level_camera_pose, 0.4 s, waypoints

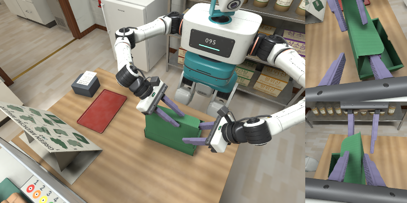R 78 593 392, 69 69 -23, -49 21 -85, 38. L 126 647 355, -59 71 38, 53 -1 85, 58. Base. Camera 1620, -3 77 63, 100 4 0
R520648348569569477451521415038 L532662339441571538553499585058 B500500500

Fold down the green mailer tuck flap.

R519649347568569476450520415037 L543662336441571538553499585058
